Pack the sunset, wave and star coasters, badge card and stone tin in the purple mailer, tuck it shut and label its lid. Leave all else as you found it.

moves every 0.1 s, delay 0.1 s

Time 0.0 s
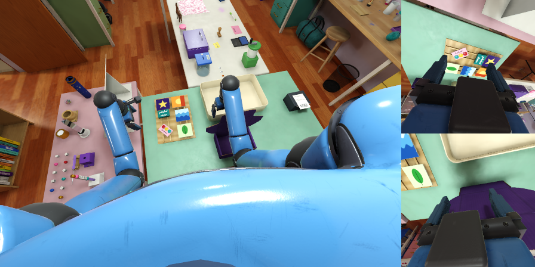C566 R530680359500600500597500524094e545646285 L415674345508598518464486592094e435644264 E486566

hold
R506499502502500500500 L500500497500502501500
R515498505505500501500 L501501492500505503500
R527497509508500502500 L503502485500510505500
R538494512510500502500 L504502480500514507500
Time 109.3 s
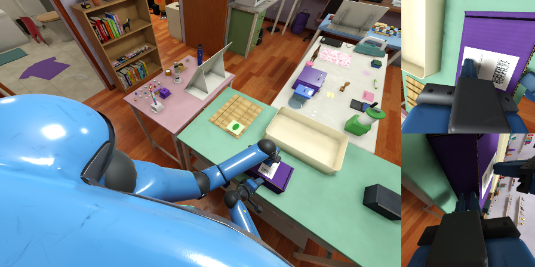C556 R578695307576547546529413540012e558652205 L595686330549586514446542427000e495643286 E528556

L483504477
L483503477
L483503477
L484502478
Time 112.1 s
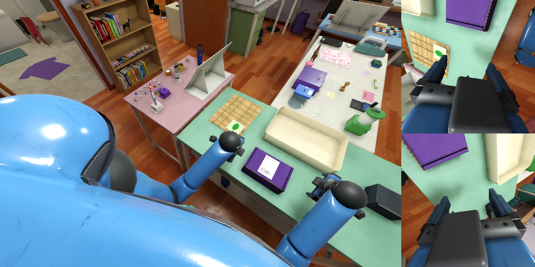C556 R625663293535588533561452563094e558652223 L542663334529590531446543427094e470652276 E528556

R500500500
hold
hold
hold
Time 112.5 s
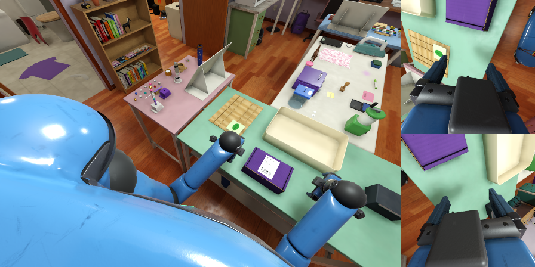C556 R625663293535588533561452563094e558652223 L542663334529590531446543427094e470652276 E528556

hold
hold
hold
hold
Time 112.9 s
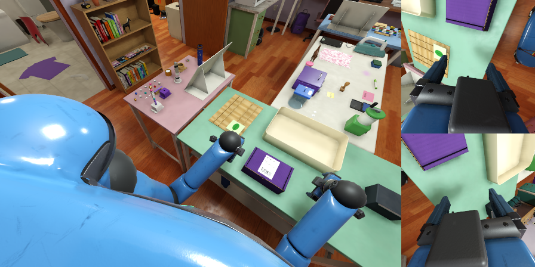C556 R625663293535588533561452563094e558652223 L543663334529590531446543427094e470652276 E528556

hold
hold
hold
hold
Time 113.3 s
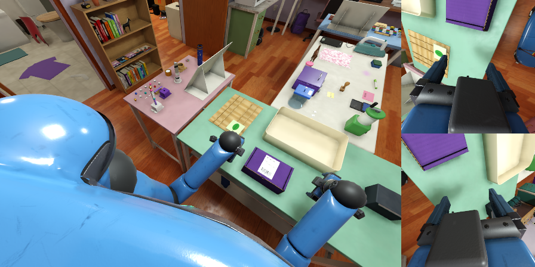C556 R625663293535588533561452563094e558652223 L542663334529590531446543427094e470652276 E528556

done
